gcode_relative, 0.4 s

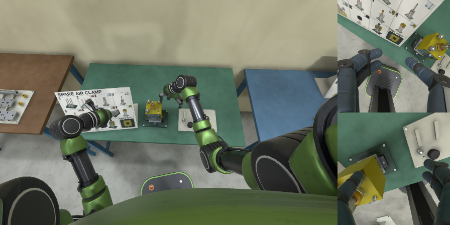R 560 -113 191, 1 0 -100, -50 -87 0, 103, tips 0 -62 145, 12 58 147, -12 58 147. L 444 202 341, 40 -2 -92, 29 -95 14, 39, tips 0 29 146, 12 -27 146, -12 -28 146. Base. Camera 100 -13 1001, 44 -8 -90, -19 -98 0

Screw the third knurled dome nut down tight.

T1 G91 G1 X-3.5 Y2.3 Z-0.4 A0.0 B0.0 C0.0 S88.3
T1 M100 (thumb) 0.0 2.7 1.1
T2 G91 G1 X-0.1 Y-0.9 Z0.2 A0.0 B0.0 C0.0 S39.9
M100 (base) 0.3 -0.2 0.0
